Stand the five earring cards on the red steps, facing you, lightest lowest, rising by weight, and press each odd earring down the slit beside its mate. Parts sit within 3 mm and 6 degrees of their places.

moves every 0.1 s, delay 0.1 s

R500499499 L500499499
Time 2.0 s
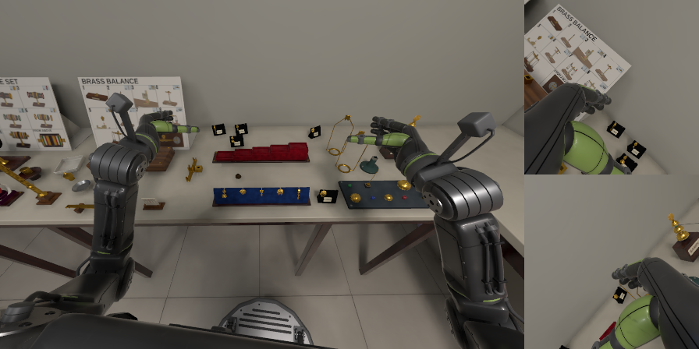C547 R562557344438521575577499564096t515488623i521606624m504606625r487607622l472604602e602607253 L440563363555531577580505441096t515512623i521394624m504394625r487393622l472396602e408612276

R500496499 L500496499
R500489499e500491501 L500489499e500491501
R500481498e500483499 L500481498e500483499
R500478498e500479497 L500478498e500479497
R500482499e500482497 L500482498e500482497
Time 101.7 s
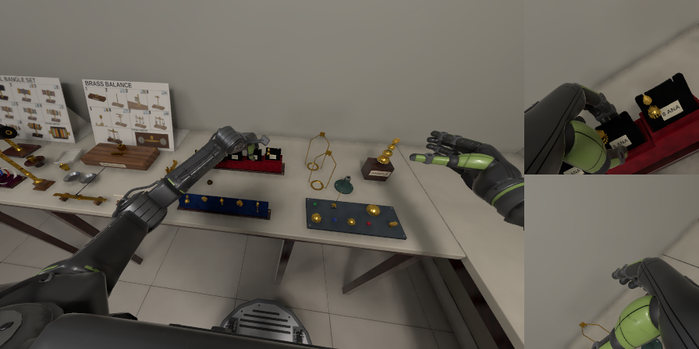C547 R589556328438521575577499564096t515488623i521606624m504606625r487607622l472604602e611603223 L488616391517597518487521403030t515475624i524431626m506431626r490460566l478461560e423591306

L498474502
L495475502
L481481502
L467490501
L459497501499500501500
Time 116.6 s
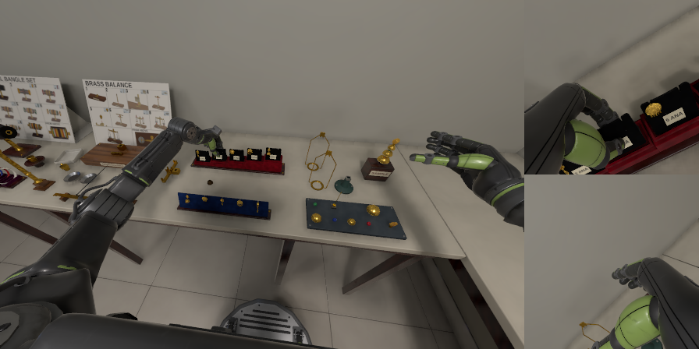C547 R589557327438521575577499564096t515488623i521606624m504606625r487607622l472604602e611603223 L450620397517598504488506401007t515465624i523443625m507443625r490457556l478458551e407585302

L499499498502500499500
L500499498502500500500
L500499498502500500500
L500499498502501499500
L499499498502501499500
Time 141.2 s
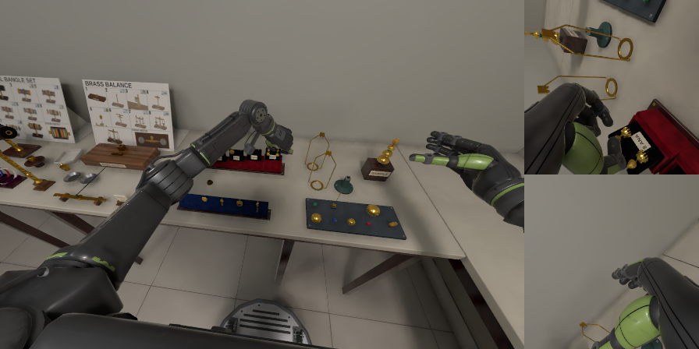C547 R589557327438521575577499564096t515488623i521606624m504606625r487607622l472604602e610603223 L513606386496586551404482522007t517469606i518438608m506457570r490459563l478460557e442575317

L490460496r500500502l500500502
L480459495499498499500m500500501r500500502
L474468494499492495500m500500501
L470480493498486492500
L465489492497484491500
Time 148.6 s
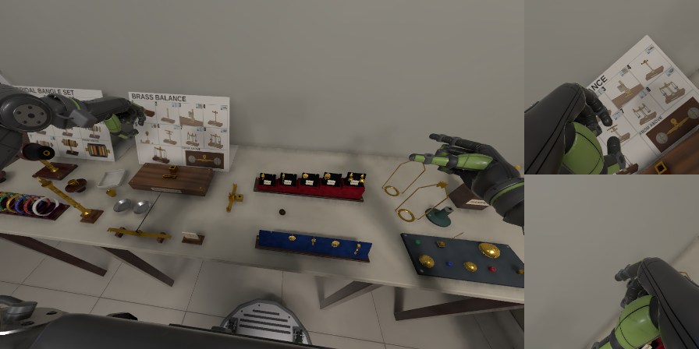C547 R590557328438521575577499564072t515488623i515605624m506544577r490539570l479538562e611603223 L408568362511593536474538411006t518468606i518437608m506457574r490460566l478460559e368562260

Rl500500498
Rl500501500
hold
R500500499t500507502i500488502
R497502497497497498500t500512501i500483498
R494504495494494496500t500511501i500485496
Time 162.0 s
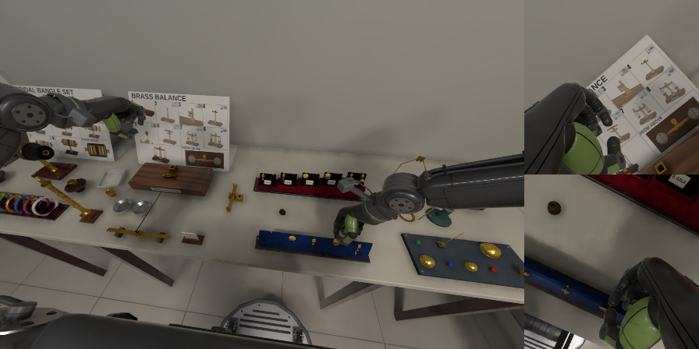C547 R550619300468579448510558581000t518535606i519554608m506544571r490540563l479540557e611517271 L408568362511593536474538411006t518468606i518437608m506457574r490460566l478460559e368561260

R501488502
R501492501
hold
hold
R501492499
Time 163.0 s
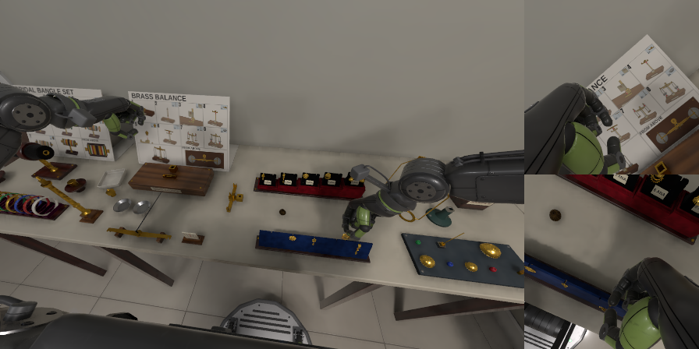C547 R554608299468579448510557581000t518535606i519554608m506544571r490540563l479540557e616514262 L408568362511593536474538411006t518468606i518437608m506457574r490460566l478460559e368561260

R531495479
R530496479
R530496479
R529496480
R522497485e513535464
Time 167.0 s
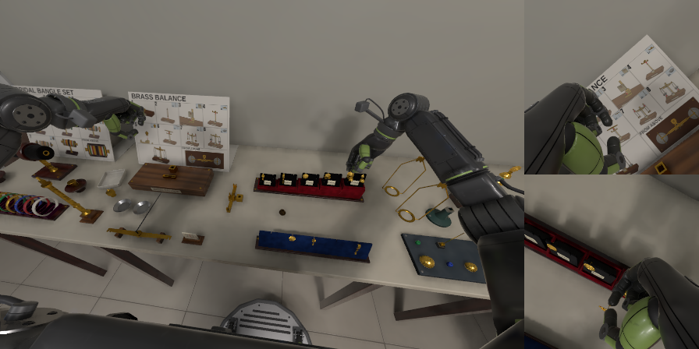C547 R570598348463571440504566575000t518535606i519554608m506544571r490540563l479540557e605569286 L408568362511593536474538411006t518468606i518437608m506457574r490460566l478460559e367561259

R490504522
R492509515500500500500
R495511507
R498510500
R500506497
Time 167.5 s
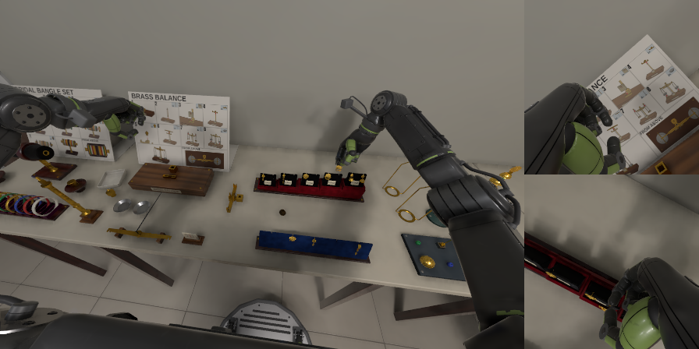C547 R565602357463570439504567574000t518535606i519554608m506544571r490540563l479540557e593566295 L408568362511593536474538411006t518468606i518437608m506457574r490460566l478460559e368561259

hold
hold
R504505497
R506510494
R507511494500500501500
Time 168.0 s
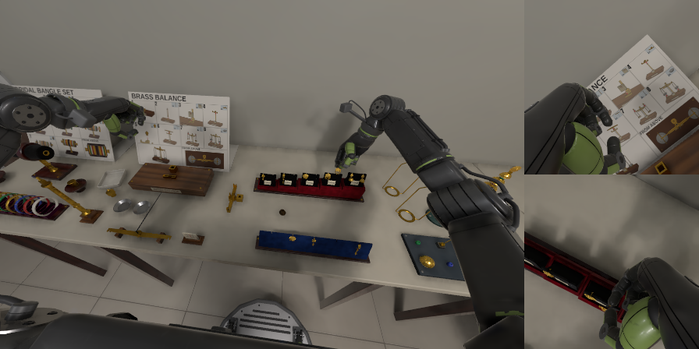C547 R566605356463570439504567574000t517535606i519554608m506544571r490540563l479540557e594567294 L408568362511593536474538411006t518468606i518437608m506457574r490460566l478460559e368561259

R505508497
R503506500
R501504502
hold
hold
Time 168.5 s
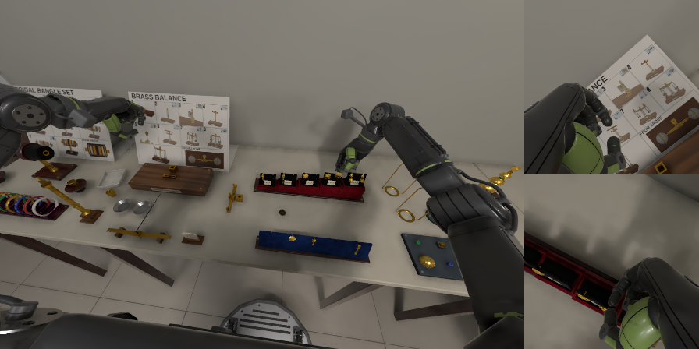C547 R567609356462570439503567574000t518535606i519554608m506544571r490540563l479540557e595570293 L408568362511593536474538411006t518468606i518437608m506457574r490460566l478460559e367561259

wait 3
R501499499
hold
R502499499
hold
hold
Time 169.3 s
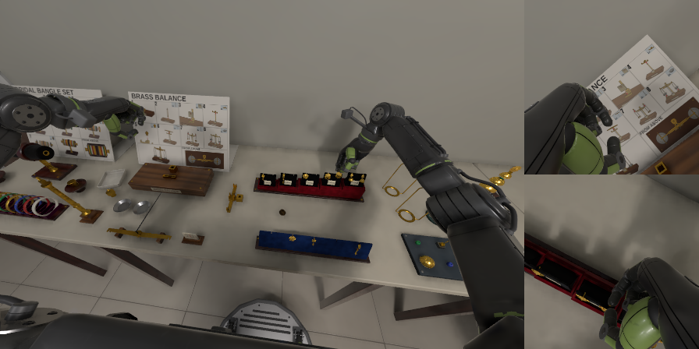C547 R568609356462570439503567574000t517535606i519554608m506544571r490540563l479540557e594570293 L408568362511593536474538411006t518468606i518437608m506457574r490460566l478460559e367561259

R501500499
hold
R500501498
hold
R501500498
R502500498
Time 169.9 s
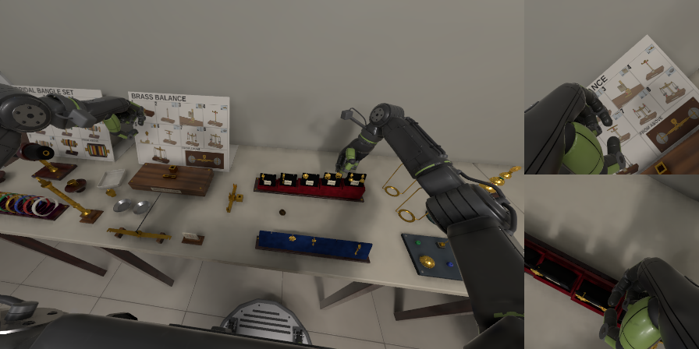C547 R568610356462570439503567574000t518535606i519554608m506544571r490540563l479540557e595570293 L408568362511593536474538411006t518468606i518437608m506457574r490460566l478460559e367561259

R501501498
R501501498
hold
R501500498
R501501498
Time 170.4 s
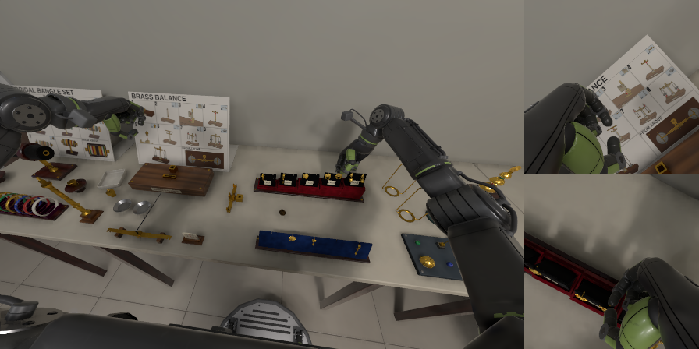C547 R568610356462570439503567574000t518535606i519554608m506544571r490540563l479540557e595570293 L408568362511593536474538411006t518468606i518437608m506457574r490460566l478460559e367561259

R501501498
hold
R500500498
R500501498
R501501498
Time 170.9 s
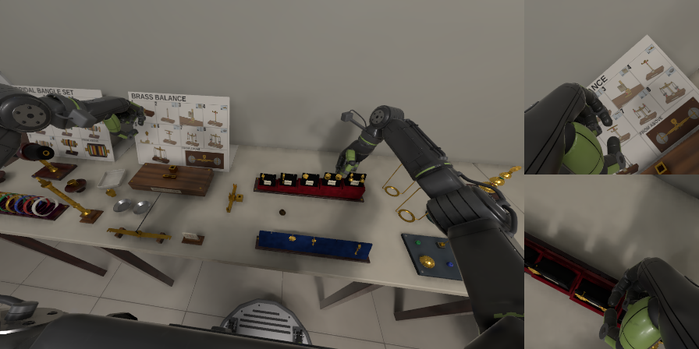C547 R568611356462570439503567574000t517535606i519554608m506544571r490540563l479540557e595571292 L408568362511593536474538411006t518468606i518437608m506457574r490460566l478460559e367561259

R501501498
hold
R501499499
hold
hold
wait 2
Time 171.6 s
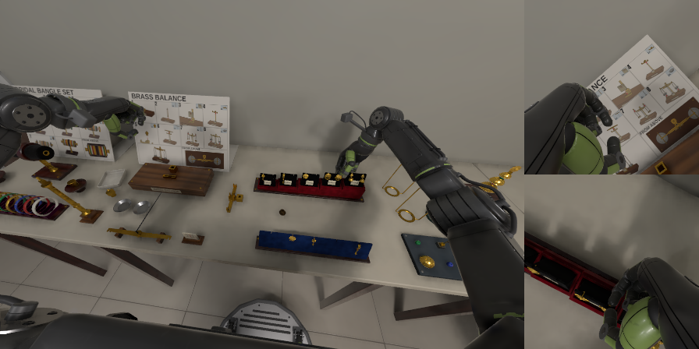C547 R568612356462570439503567574000t518535606i519554608m506544571r490540563l479540557e595571292 L408568362511593536474538411006t518468606i518437608m506457574r490460566l478460559e367561259

hold
Ri500499500
hold
Rt500499500i500501500
Rt500496501i500504500
Rt500494501i499506500
Rt500494501i499510500m500500501r500500501l500500501
Rt500497500i499508500m500500502r500500502l500500502
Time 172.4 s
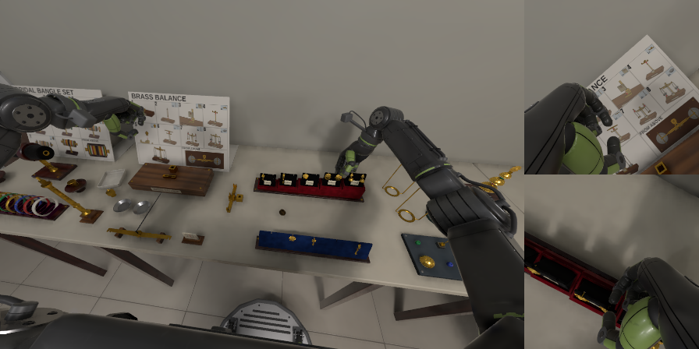C547 R568612356462570439503567574007t518530607i518559608m506544571r490540563l479540557e595571292 L408568362511593536474538411006t518468606i518437608m506457574r490460566l478460559e367561259

hold
Rm500500502r500500502
hold
hold
R501490502
R500482503
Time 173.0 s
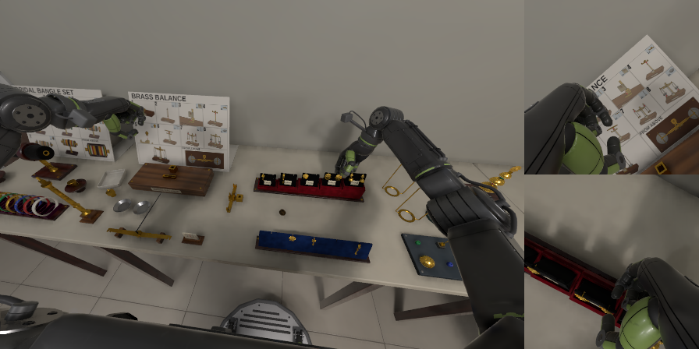C547 R568611356462570439503567574012t517528607i518566608m506544574r490540566l479540559e595571292 L408568362511593536474538411006t518468606i518437608m506457574r490460566l478460559e367561259

R495477498501500500500
R490478489
R480485476502500499500
R471493464502500499500
R466497459503500499500
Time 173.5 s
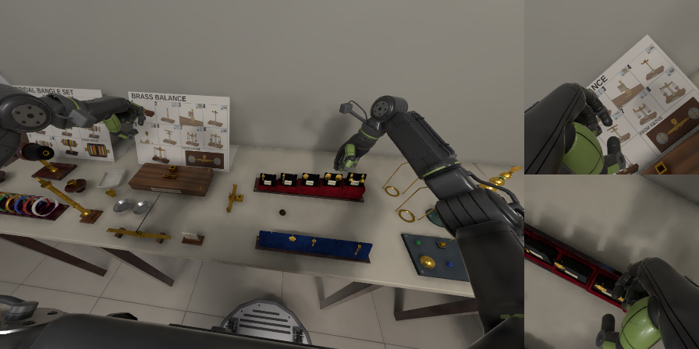C547 R561602350464572440504565576012t518528607i518566608m506544574r490540566l479540559e598570291 L408568362511593536474538411006t518468606i518437608m506457574r490460566l478460559e367561259

R465498459503500499500
R465499459502500499500
R466499459502501500500e509503490
R466499459502501500500e509496493
R466498459502500499500e504499497
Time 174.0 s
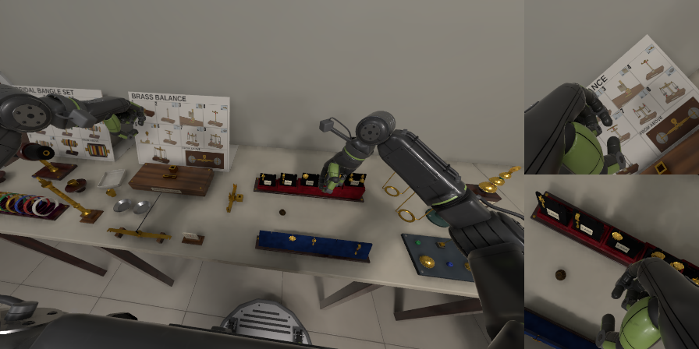C547 R543602329466576445507561579012t518528607i518566608m506544574r490540566l479540559e605577283 L408568362511593536474537411006t518468606i518437608m506457574r490460566l478460559e368561259

R466498459502500499500
R466499460502500499500
R468504462502500499500
R473510466502500499500
R481517475
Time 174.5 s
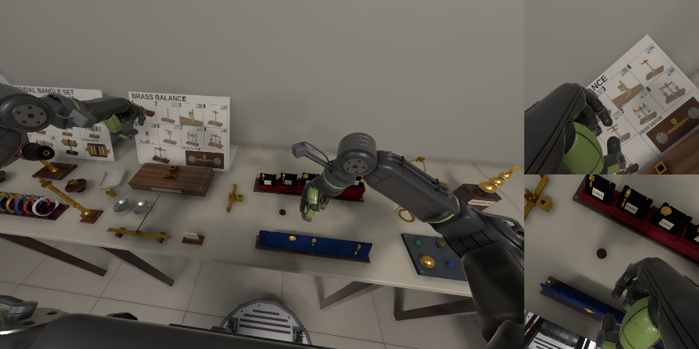C547 R525604309468579448509557581012t518528607i518566608m506544574r490540566l479540559e603579283 L408568362511593536474538411006t518468606i518437608m506457574r490460566l478460559e368561259

R488522485
R495522492
R499518496
R501510498
R501503499
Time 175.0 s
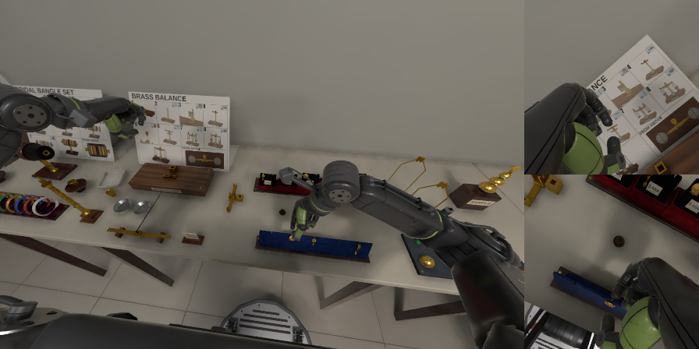C547 R520614303468579448510557582012t518528607i518566608m506544574r490540566l479540559e601586281 L408568362511593536474538411006t518468606i518437608m506457574r490460566l478460559e368561259

hold
hold
R507499496
R513499493500501501500
R511501492
R506504494
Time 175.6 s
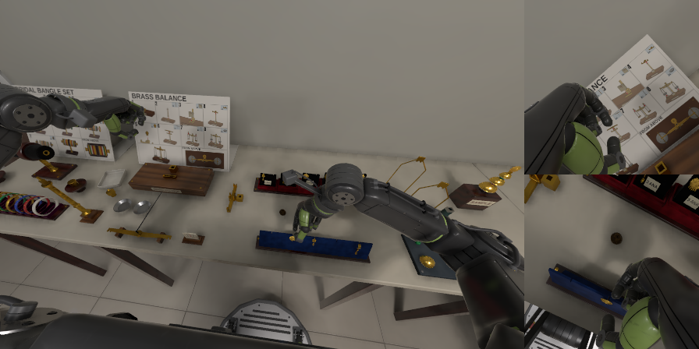C547 R523614302468579448510557582012t518528607i518566608m506544574r490540566l479540559e604586278 L408568362511593536474538411006t518468606i518437608m506457574r490460566l478460559e368561259

hold
R501501498
hold
hold
hold
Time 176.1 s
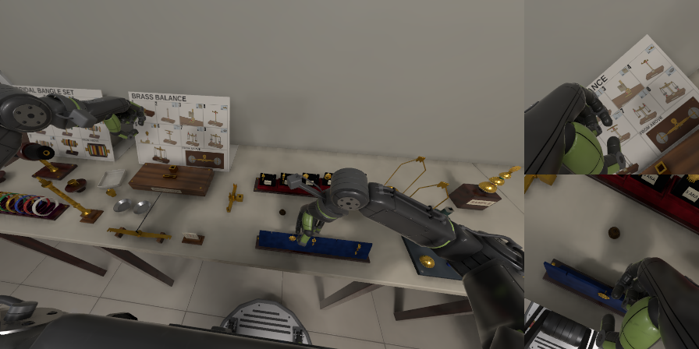C547 R524616300467579449510557582012t518528607i518566608m506544574r490540566l479540559e605586277 L408568362511593536474538411006t518468606i518437608m506457574r490460566l478460559e368561259

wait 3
R501500499
hold
R501500499
R501500499
R501501498
hold
hold
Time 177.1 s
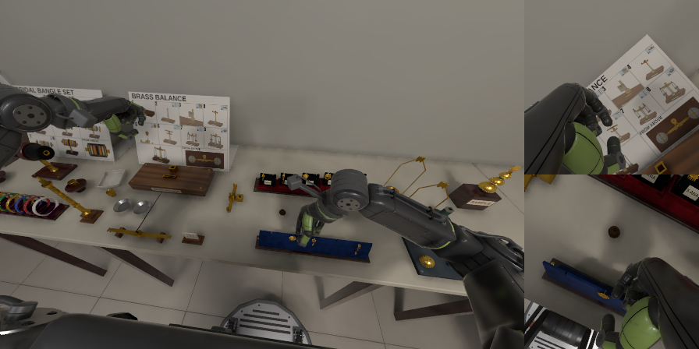C547 R524616300467579448510557581012t518528607i518566608m506544574r490540566l479540559e605586276 L408568362511593536474538411006t518468606i518437608m506457574r490460566l478460559e368561259

R500500499
hold
hold
R501500498
hold
R501501499
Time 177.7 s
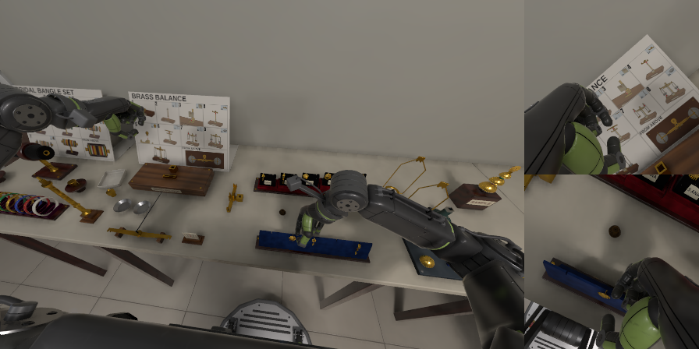C547 R524617300467579449510557582012t518528607i518566608m506544574r490540566l479540559e605587276 L408568362511593536474538411006t518468606i518437608m506457574r490460566l478460559e368561259

R501499499
hold
hold
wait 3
R499500504
R496501509
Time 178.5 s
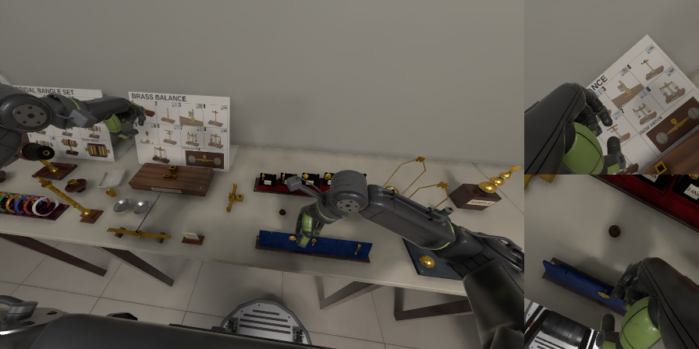C547 R524617300467579449510557581012t518528607i518565608m506544574r490540566l479540559e605587276 L408568362511593536474538411006t518468606i518437608m506457574r490460566l478460559e368561259

R495503510
R495505508
R498506504500501500500
R499506499
R500506497
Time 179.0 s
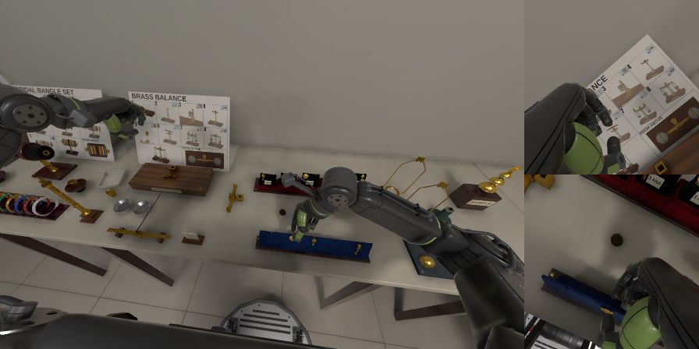C547 R522619304467579448511557581012t518528607i518566608m506544574r490540566l479540559e602588278 L408568362511593536474538411006t518468606i518437608m506457574r490460566l478460559e368561259

R501506496501500500500
R501504497
hold
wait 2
Rt500505500i500495500
hold
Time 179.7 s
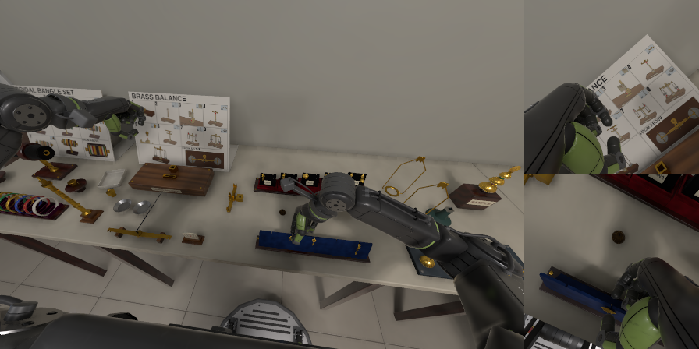C547 R522622304467579449511557582012t518528607i518566608m506544574r490540566l479540559e602589277 L408568362511593536474538411006t518468606i518437608m506457574r490460566l478460559e368561259

Ri500495500
Rt500502500i501495500
Ri501495500
Rt500502500i501495500
Rt500503500i500495500
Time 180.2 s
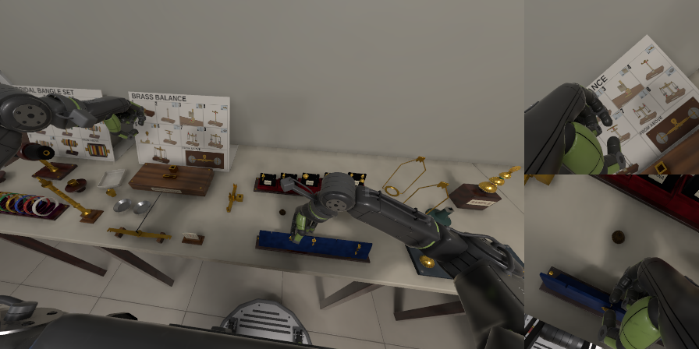C547 R522622304467579449511557582002t518533607i519558608m506544574r490540566l479540559e602589277 L408568362511593536474538411006t518468606i518437608m506457574r490460566l478460559e368561259

Rt500503500i500495500
Rt500501500i500498500
Rt500500498i500499498m500500499r500500499
Rm500500498r500500498l500500499
Rt500502499i500497499l500500498
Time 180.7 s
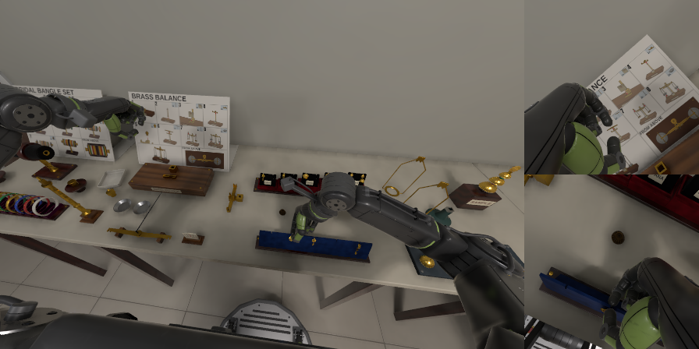C547 R522622304467579449511557582000t517535606i519554608m506544573r491540566l479540559e602589277 L408568362511593536474538411006t518468606i518437608m506457574r490460566l478460559e368561259

Rm500500498r499501498
hold
hold
R501496499
R501493501
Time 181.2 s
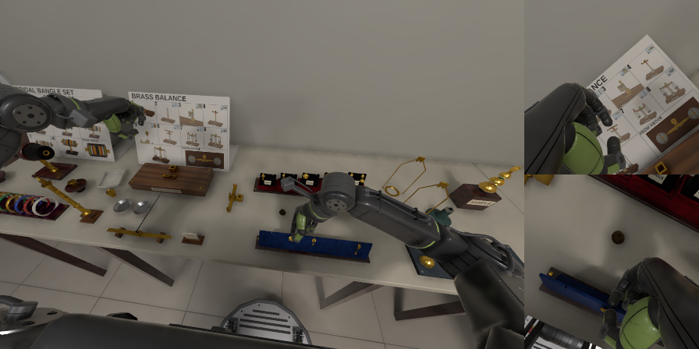C547 R522622304467579449511557582000t517535607i519554609m506544571r490541563l478540557e602589277 L408568362511593536474538411006t518468606i518437608m506457574r490460566l478460559e368561259

R501491502
R501490502
R501488502
R501488502
R501492501
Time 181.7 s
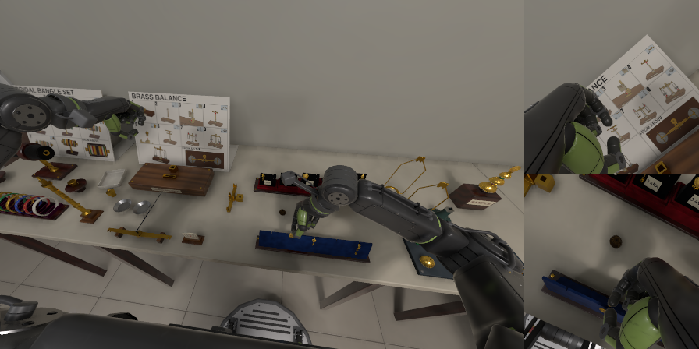C547 R522617305467579449511557582000t517535607i519554609m506544571r490541563l478540557e602587279 L408568362511593536474538411006t518468606i518437608m506457574r490460566l478460559e368561259

hold
hold
hold
R501493501
R501485502
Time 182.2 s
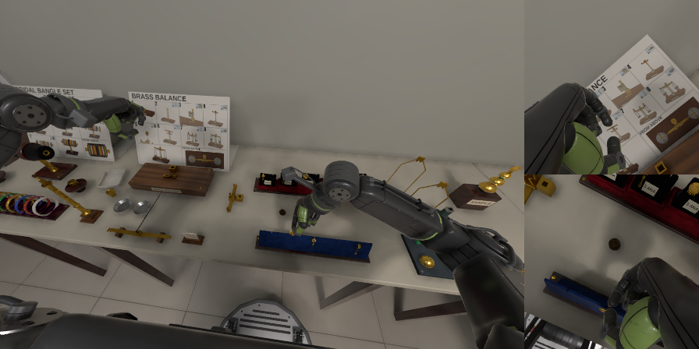C547 R522615306467579449511557582000t517535607i519554609m506544571r490541563l478540557e602586280 L408568362511593536474538411006t518468606i518437608m506457574r490460566l478460559e368561259

R501478501
R502475501
R505474507e504477510
R508476516499500500500e504473511
R512484524498500499500e502481508
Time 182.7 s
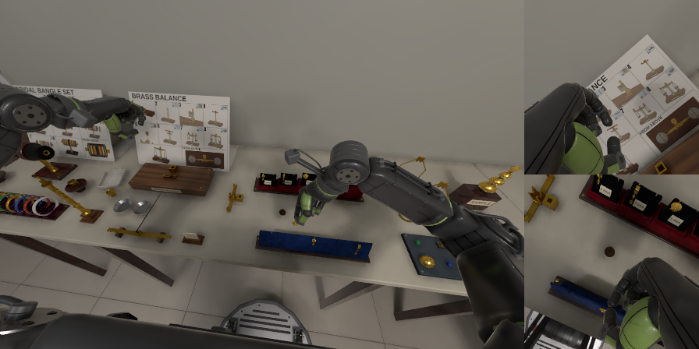C547 R523604309467580449511557582000t517535607i519553609m506544571r490541563l478540557e602580284 L408568362511593536474538411006t518468606i518437608m506457574r490460566l478460559e368561259

R514492529498499500500
R515497531499499500500
R515499531499499499500
R514500530499499499500
R515500531499499500500
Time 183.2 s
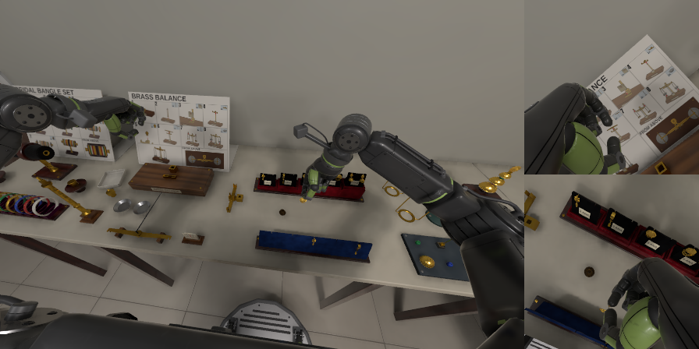C547 R530600325468578446510560580000t517535607i519553609m506544571r490541563l478540557e601573287 L408568362511593536474538411006t518468606i518437608m506457574r490460566l478460559e367561259

R515499531499500500500
R515499531499500499500
R515500530499499499500
R515500530
R515499531499500499500
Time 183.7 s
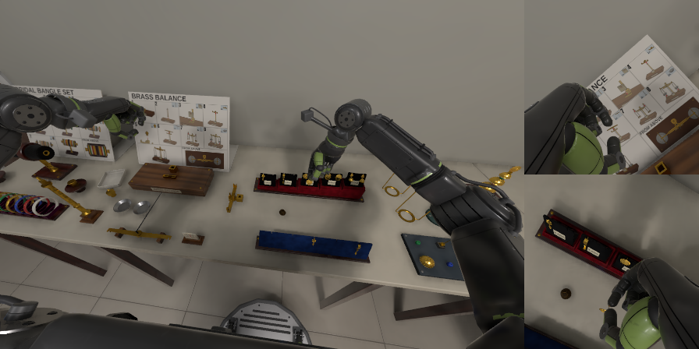C547 R538601342469576443508562578000t517535607i519553609m506544571r490541563l478540557e596570292 L408568362511593536474538411006t518468606i518437608m506457574r490460566l478460559e367561259

R515499531499500499500
R514501528499499499500
R514504525
R511507519500500499500
R509510512500500499500
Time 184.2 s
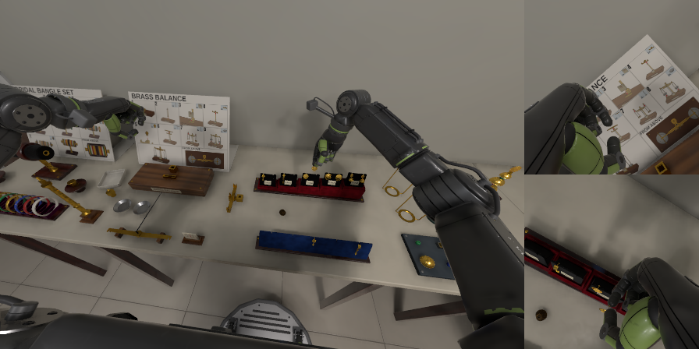C547 R545602357470575441508564576000t517535607i519553609m506544571r490541563l478540557e588565298 L408568362511593536474538411006t518468606i518437608m506457574r490460566l478460559e368561259

R505510504
R502509499
hold
R501501498
hold
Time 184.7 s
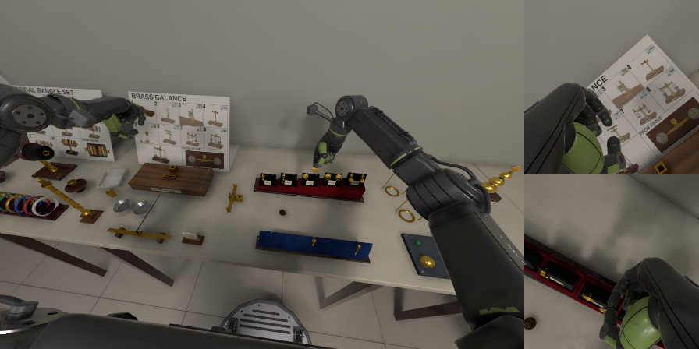C547 R546606360471575440508564576000t517535607i519553609m506544571r490541563l478540557e586566299 L408568362511593536474538411006t518468606i518437608m506457574r490460566l478460559e367561259

hold
R503504496
R506510494500501500500
R507511494
R506509497
R503506500
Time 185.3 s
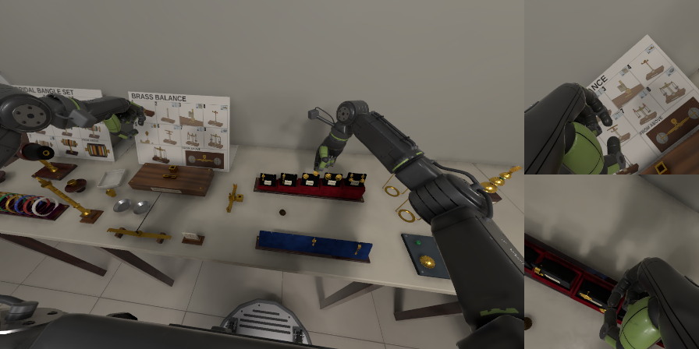C547 R548610358470575441509564576000t517535607i519553609m506544571r490541563l478540557e588568298 L408568362511593536474538411006t518468606i518437608m506457574r490460566l478460559e367561259

R501504502
hold
hold
hold
hold
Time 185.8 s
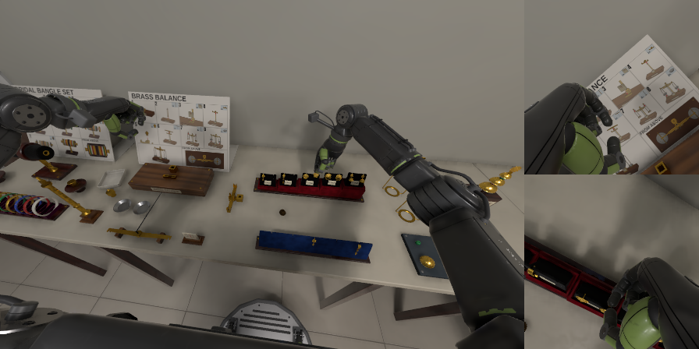C547 R549612359470575441509564576000t517535607i519553609m506544571r490541563l478540557e587569298 L408568362511593536474538411006t518468606i518437608m506457574r490460566l478460559e368561259

hold
hold
R501499499
R502499499
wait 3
R501500498
R501501498
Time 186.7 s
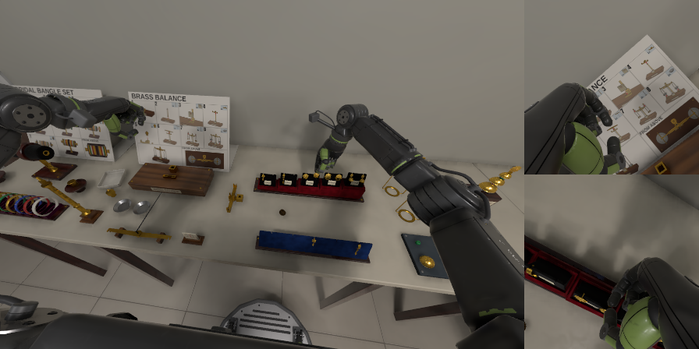C547 R549612359470575441509564576000t517535607i519553609m506544571r490541563l478540557e587569298 L408568362511593536474538411006t518468606i518437608m506457574r490460566l478460559e367561259

hold
R501500498
R501500498
R501501498
hold
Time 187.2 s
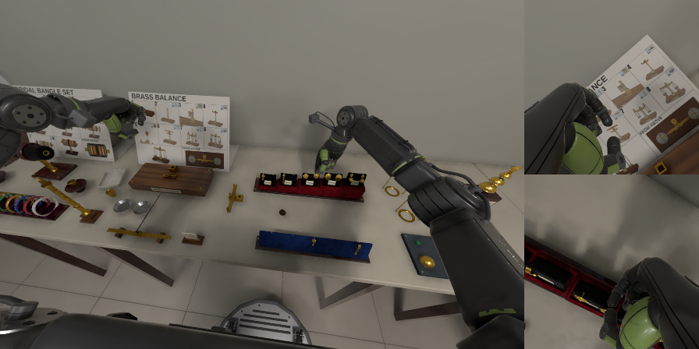C547 R549613359470575441509564576000t517535607i519553609m506544571r490541563l478540557e588570297 L408568362511593536474538411006t518468606i518437608m506457574r490460566l478460559e367561259

R502500498
R502500498
R501501498
hold
R500501498
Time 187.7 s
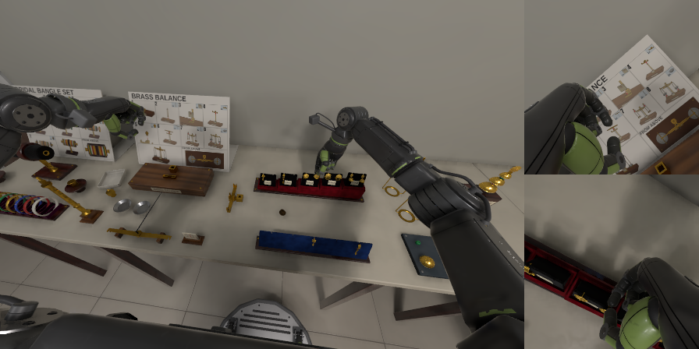C547 R549614358470575441509564576000t517535607i519553609m506544571r490541563l478540557e588570297 L408568362511593536474538411006t518468606i518437608m506457574r490460566l478460559e367561259

hold
R501500498
R501500498
R501501498
R501501498
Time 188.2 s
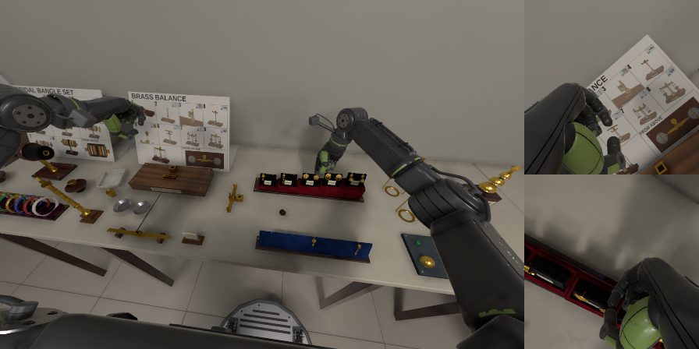C547 R549614358470575441509564576000t517535607i519553609m506544571r490541563l478540557e588570297 L408568362511593536474538411006t518468606i518437608m506457574r490460566l478460559e367561259

R501499499
R501498499
hold
hold
hold
hold
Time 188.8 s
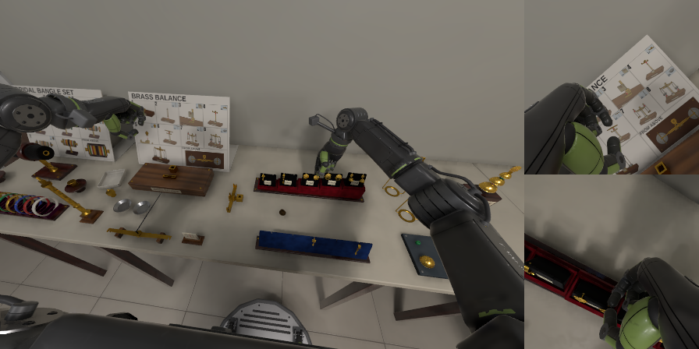C547 R549614358470575441509564576000t517535607i519553609m506544571r490541563l478540557e588570297 L408568362511593536474538411006t518468606i518437608m506457574r490460566l478460559e367561259

Rt500501500i500499499
Rt500499500i500499500
Rt500498500i500502500
Rt500495500i499505500
Rt500491500i499513500m500500501r500500501l500500501
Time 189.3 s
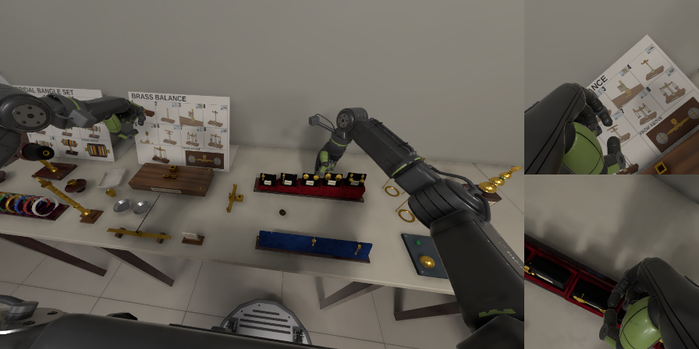C547 R549614358470575441509564576000t517534607i519553609m506544571r490541563l478540557e588570297 L408568362511593536474538411006t518468606i518437608m506457574r490460566l478460559e367561259

Rt500495501m500500502r500500502
Rt500498500l500500501
Ri499501499m500500502l501500501
Rr500500501
hold
Rl500499501
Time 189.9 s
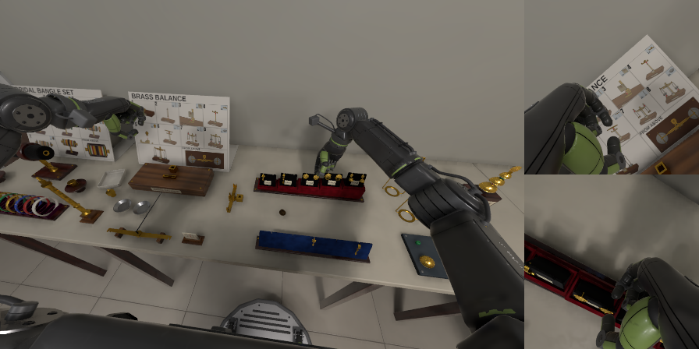C547 R549614358470575441509564576012t517528607i517566608m506544574r490541566l478539560e588570297 L408568362511593536474538411006t518468606i518437608m506457574r490460566l478460559e367561259

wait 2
R501491502
R501483503
R499483492501500500500
R496489477503501500500
R495495462504501501500
